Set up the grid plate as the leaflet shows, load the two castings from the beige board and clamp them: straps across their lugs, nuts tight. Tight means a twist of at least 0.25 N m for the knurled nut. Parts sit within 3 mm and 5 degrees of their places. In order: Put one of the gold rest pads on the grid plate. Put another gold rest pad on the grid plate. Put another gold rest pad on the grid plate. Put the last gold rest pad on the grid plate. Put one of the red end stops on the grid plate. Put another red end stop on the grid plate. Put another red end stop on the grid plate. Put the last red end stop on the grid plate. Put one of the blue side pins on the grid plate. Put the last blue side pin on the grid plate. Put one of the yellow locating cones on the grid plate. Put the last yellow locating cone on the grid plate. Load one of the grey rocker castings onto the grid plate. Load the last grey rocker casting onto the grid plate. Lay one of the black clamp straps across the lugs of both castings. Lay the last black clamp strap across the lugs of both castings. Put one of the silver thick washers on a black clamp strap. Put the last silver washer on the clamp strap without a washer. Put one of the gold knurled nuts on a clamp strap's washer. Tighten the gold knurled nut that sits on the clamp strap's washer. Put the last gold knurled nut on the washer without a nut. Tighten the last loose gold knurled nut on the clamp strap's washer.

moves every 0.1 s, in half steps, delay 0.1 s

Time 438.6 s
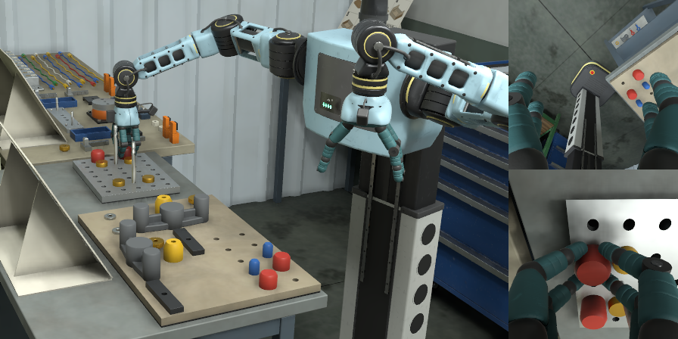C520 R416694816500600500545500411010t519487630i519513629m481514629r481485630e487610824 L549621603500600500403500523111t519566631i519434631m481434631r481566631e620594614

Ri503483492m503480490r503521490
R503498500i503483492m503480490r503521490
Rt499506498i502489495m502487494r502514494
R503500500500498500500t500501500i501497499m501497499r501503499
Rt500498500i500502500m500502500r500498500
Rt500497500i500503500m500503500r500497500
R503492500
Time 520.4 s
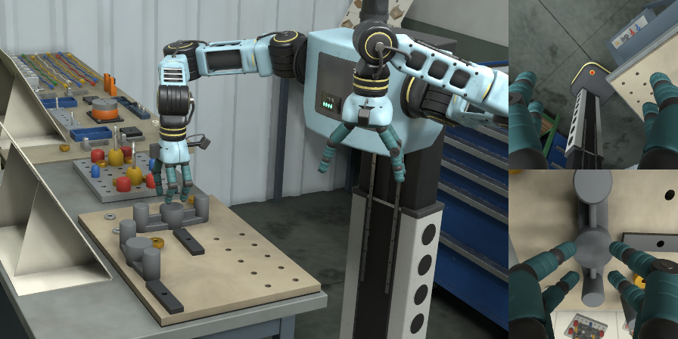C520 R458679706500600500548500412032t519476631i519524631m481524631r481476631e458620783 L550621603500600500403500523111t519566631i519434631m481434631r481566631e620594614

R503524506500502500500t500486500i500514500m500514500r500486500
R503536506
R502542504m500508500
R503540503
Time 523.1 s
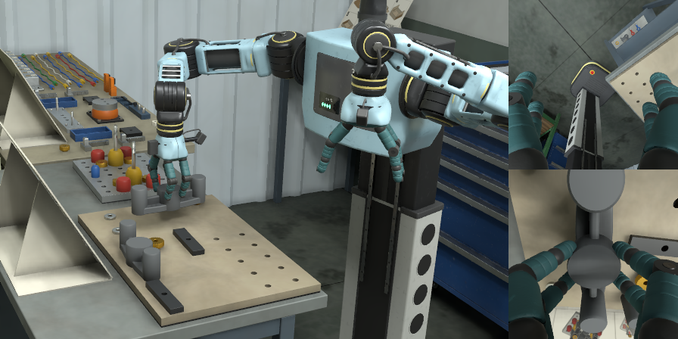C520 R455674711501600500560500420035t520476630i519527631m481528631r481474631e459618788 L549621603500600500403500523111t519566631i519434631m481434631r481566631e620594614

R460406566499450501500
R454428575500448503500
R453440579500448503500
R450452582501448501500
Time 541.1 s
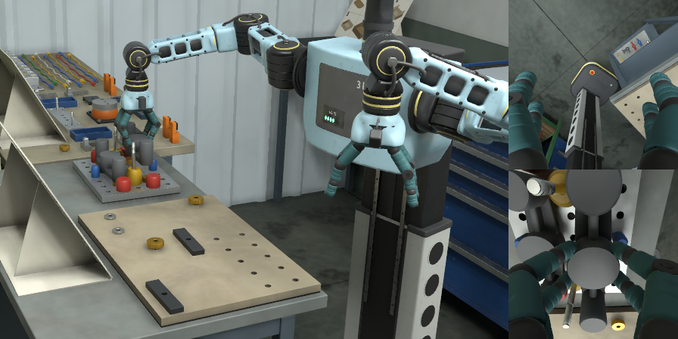C520 R427677791500600499590500544031t520477630i519524631m481528631r481472631e502604803 L550621575500600500402500521111t519566631i519434631m481434631r481566631e622594587

hold
hold
R506486500
R508488500500498500500
R508492500500496500500
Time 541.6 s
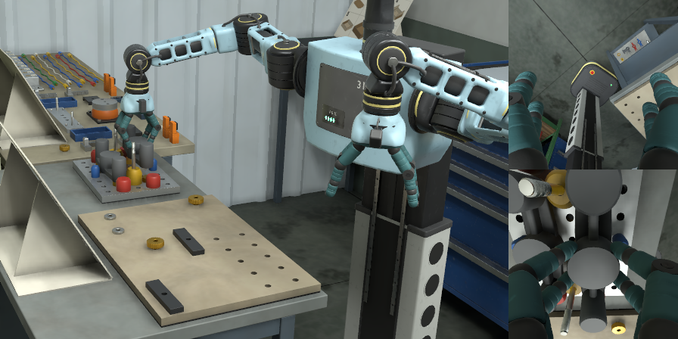C520 R427677791500600499590500544031t520477630i519524631m481528631r481472631e502604803 L550621575500600500402500521111t519566631i519434631m481434631r481566631e622594587

R511494500
R508500500e497508500
R508508500e497512500
R507516498
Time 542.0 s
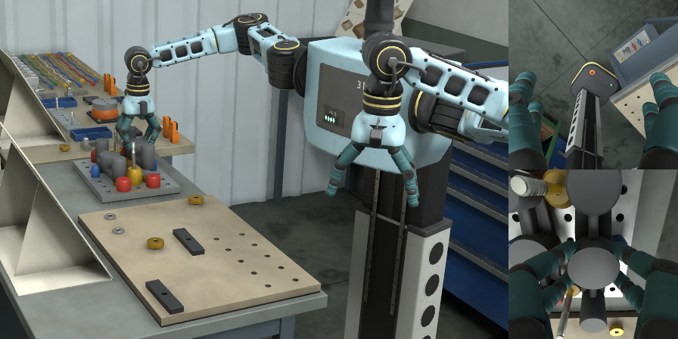C520 R428679791500600499589500545031t520477630i519524631m481528631r481472631e502604803 L550621575500600500402500521111t519566631i519434631m481434631r481566631e622594587

R507520498
R507512498
hold
R504490499
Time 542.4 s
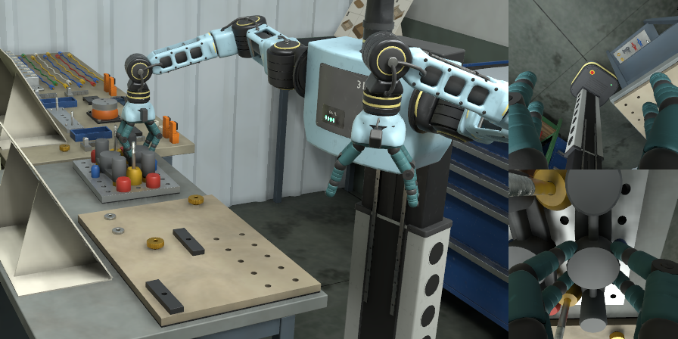C520 R428684791501600499589500545031t520477630i519524631m481528631r481472631e501606803 L550621575500600500402500521111t519566631i519434631m481434631r481566631e622594587

hold
R504484499
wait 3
R506484497
R508482494
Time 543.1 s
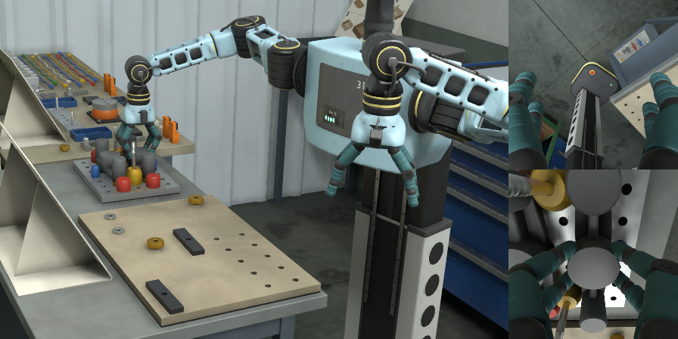C520 R428685791501600499589500545031t520477630i519524631m481528631r481472631e501606802 L550621575500600500402500521111t519566631i519434631m481434631r481566631e622594587

hold
hold
hold
R507482498
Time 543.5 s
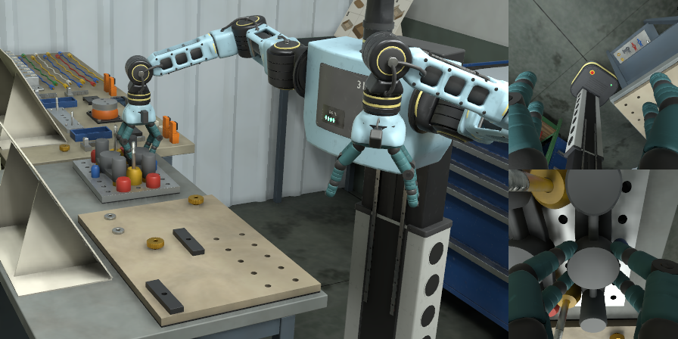C520 R428684791500600499589500545031t520477630i519524631m481528631r481472631e501606803 L550621575500600500402500521111t519566631i519434631m481434631r481566631e622594587

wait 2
R506484497t499521491i500465483m500462482r500538482
R506498497t499508498i500486496m500484496r500516496
Rt500499500i500501500m500501500r500499500
Rt500497500i500503500m500503500r500497500
R506494497t500496500i500504500m500504500r500496500
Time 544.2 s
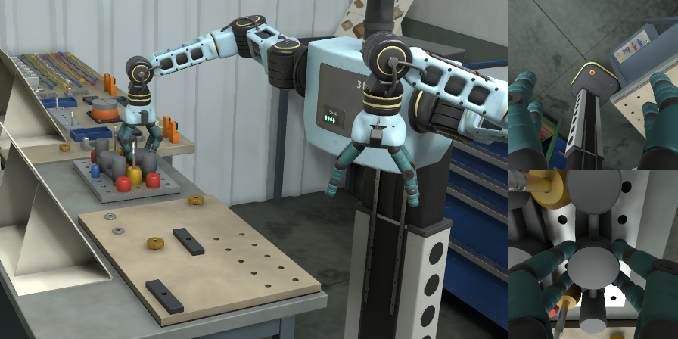C520 R428685791500600499589500545036t520475630i519527631m481530632r481470632e501606803 L551621575500600500402500521111t519566631i519434631m481434631r481566631e622594587

R504494499t499493500i500507499m500506499r500495499
R503480500t499492500i500507499m500503499
R503460500t498493501i500505500m500501500r500499500
R503430494t499498500i500501500
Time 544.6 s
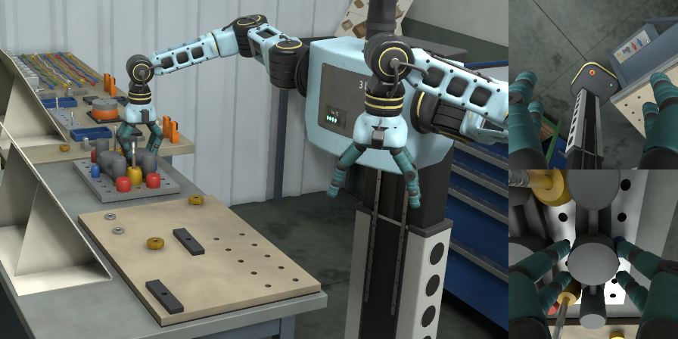C520 R429683790500600499589500545049t520468630i519533631m481534631r481466631e501606802 L551621574500600500402500521111t519566631i519434631m481434631r481566631e621594587

R505408483t499501500r500501500
R508398455e511490503
R507404424e499492499
R508432394e483502495
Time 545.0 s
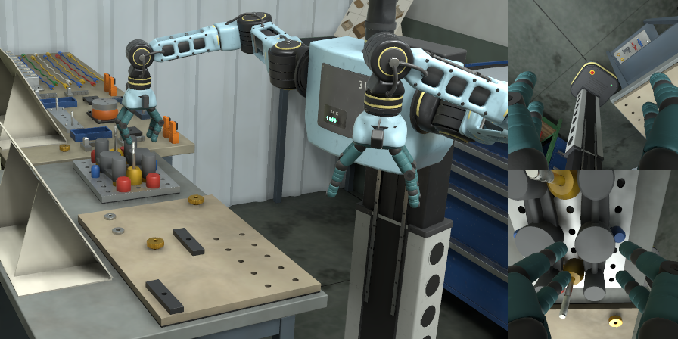C520 R429670787500600499589501545052t518466631i519534631m481534631r481466631e503603803 L551621575500600500402500521111t519566631i519434631m481434631r481566631e621594587

R508462374
R511492363
R513508357
R518518355
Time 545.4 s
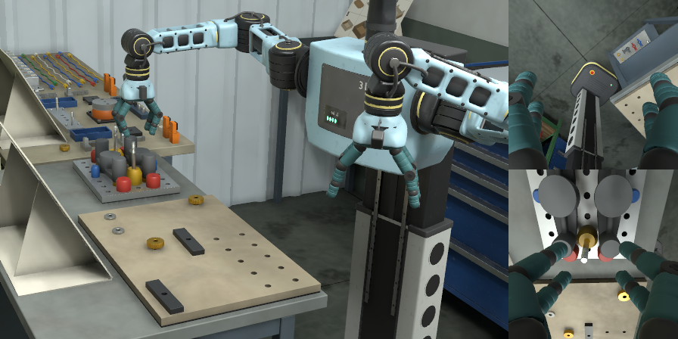C520 R429664768500600500589500545052t518466631i519534631m481534631r481466631e497604801 L551621574500600500402500521111t519566631i519434631m481434631r481566631e621594587

R523522355
R529524358
R533526359
R540526361
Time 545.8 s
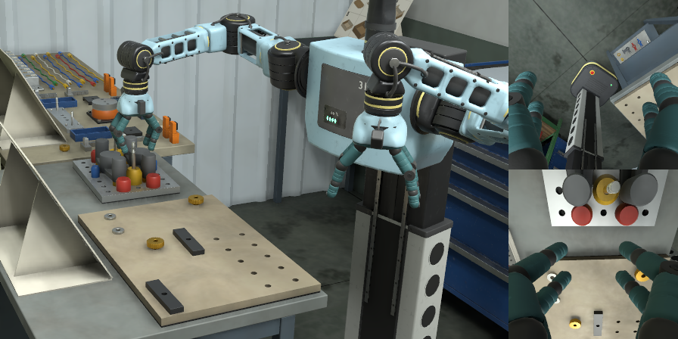C520 R432667745500600500589500545052t518466631i519534631m481534631r481466631e487605796 L551621575500600500402500521111t519566631i519434631m481434631r481566631e621594587

R547526362
R554526366
R560526369
R567526373
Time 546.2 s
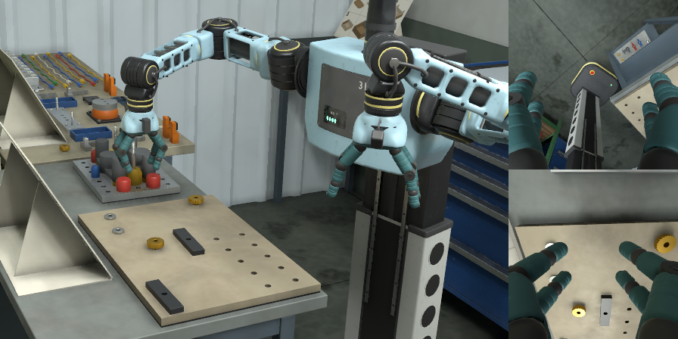C520 R439672724500600500589500545052t518466631i519534631m481534631r481466631e476608788 L551621575500600500402500521111t519566631i519434631m481434631r481566631e621594587

R576526376
R582528381
R587528384e439526416
R593528390
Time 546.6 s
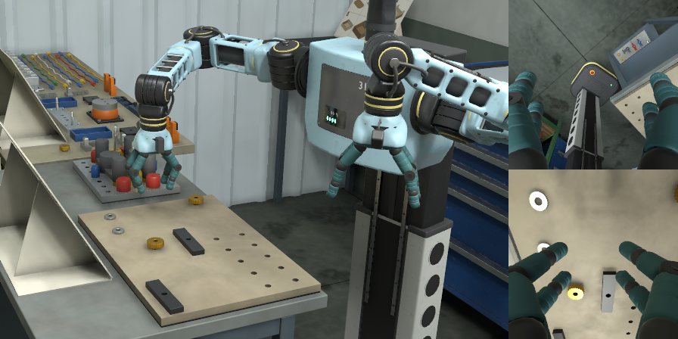C520 R450676705500600500589500545052t518466631i519534631m481534631r481466631e466612777 L551621574500600500402500521111t519566631i519434631m481434631r481566631e621594587

R594528394
R590532404
R582536418
R560538441
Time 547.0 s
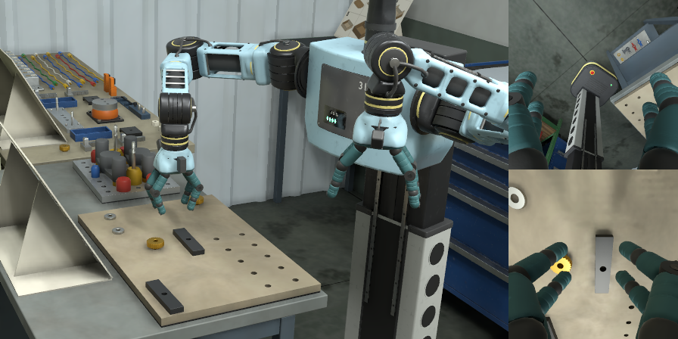C520 R462680690500600500589500545052t518466631i519534631m481534631r481466631e460615765 L551621574500600500402500521111t519566631i519434631m481434631r481566631e621594587

R538538464497502500500
R520528483
hold
hold
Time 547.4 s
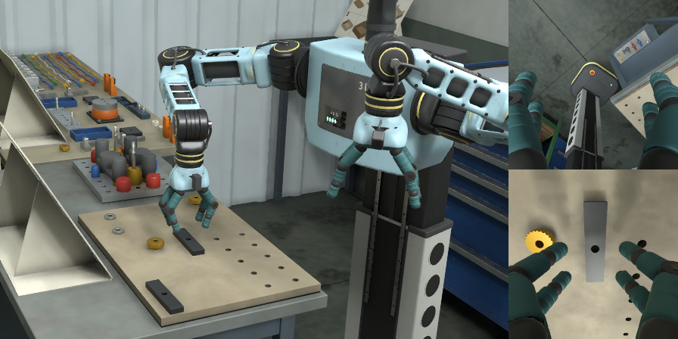C520 R470687682500600500590500545052t518466631i519534631m481534631r481466631e457619756 L551621574500600500402500521111t519566631i519434631m481434631r481566631e621594587

hold
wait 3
R500500503
R497502506
hold
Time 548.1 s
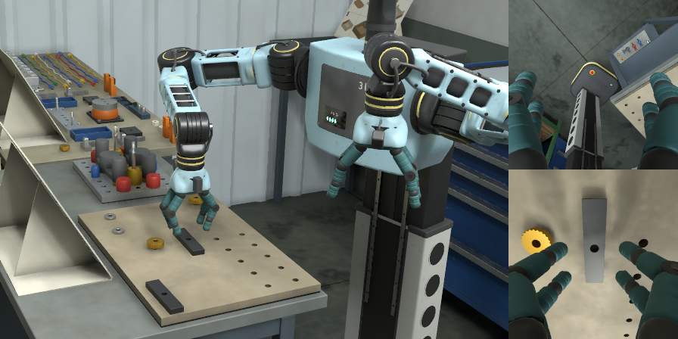C520 R470687681500600499590500544052t518466631i519534631m481534631r481466631e457620757 L551621574500600500402500521111t519566631i519434631m481434631r481566631e621594587

R499502504
hold
hold
hold
R503510503t500505500i500495500m500495500r500505500
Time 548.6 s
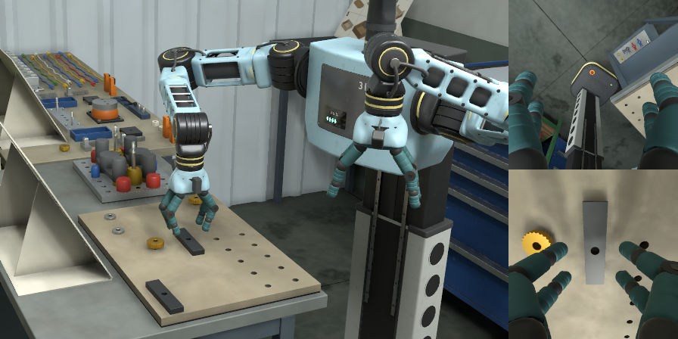C520 R469687682500600499590500544052t518466631i519534631m481534631r481466631e457620757 L551621574500600500402500521111t519566631i519434631m481434631r481566631e621594587

R503522506
R503534506t500505500i500495500m500495500r500505500
R503538506t500501500i500499500m500498499r500502499
R503536503t500504499i500493499m500492498r500507498
